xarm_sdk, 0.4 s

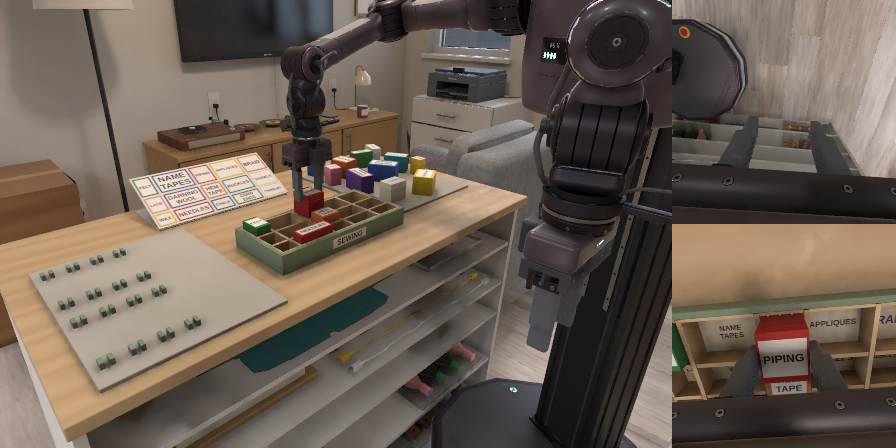R 470 -365 94, 0 0 -100, -91 -40 0, 48. L 389 298 167, 0 0 -100, 91 41 0, 51. Base. Camera 737 601 467, -30 -86 -41, -94 33 0
right.set_servo_cartesian([469.9, -365.5, 94.1, 180.0, 0.2, -66.2])
right.set_gripper_position(369)
left.set_servo_cartesian([388.9, 297.9, 167.3, -179.8, 0.0, 114.4])
left.set_gripper_position(392)
base.move(0.0, 0.0, 0.0)

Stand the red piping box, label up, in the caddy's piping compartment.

right.set_servo_cartesian([469.7, -365.3, 65.7, 180.0, 0.2, -66.1])
right.set_gripper_position(347)
left.set_servo_cartesian([388.7, 298.1, 167.3, -179.8, 0.0, 114.4])
